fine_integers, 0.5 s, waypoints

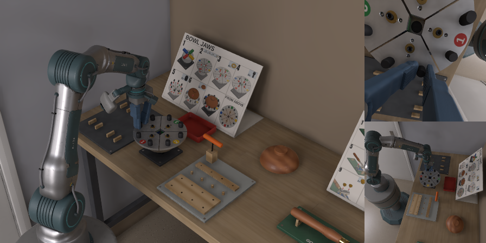R 504 -174 106, -2 2 -100, -75 66 3, 16. Base. Camera -977 -443 1202, 81 6 -59, 6 -100 -1
50409,-17364,10558,12809,-28548,-453,1583,0,0,0

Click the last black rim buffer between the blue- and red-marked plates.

50219,-17209,10803,12810,-28546,-479,3083,18,-3,0
